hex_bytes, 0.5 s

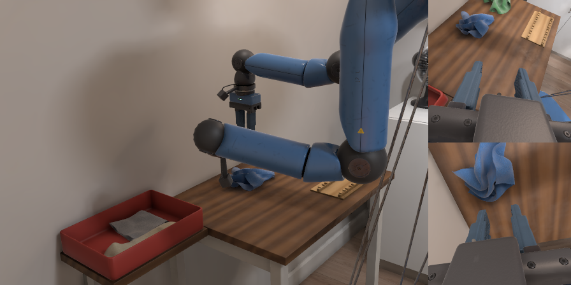R 78 500 1550, 0 100 0, 71 0 -70, 33. L 48 456 1212, 33 50 80, 92 0 -38, 48. Base. Camera 702, -2 33 94, 100 5 0

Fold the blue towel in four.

7FB7F988D800800800A647878008458008008007C9800800800
